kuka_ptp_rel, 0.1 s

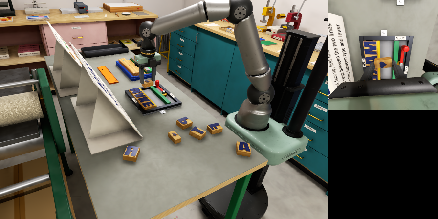R joints 32 22 -5 91 2 68 47, 460 -310 97, 0 0 -100, -100 -8 0, 50. Torso joints 394. Base. Camera 891 556 556, -44 -72 -54, -87 50 5

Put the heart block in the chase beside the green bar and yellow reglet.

PTP_REL {A1 1.00, A2 1.29, A3 -0.74, A4 -1.03, A5 0.17, A6 0.04, A7 -0.13}
GRIP(41.5)
